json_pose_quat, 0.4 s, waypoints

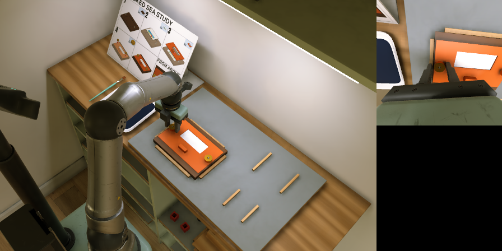R 456 179 60, 0 0 -100, 19 -98 0, 34. Base. Camera -104 -497 1203, 42 44 -79, 73 -69 0
{"arm": {"position": [0.456, 0.179, 0.060], "rotation": [0.001, 0.996, 0.094, 0.001], "gripper": 0.034}, "base": [0.000, 0.000, 0.000]}

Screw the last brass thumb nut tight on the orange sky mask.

{"arm": {"position": [0.456, 0.178, 0.060], "rotation": [0.000, 0.854, 0.521, 0.002]}}
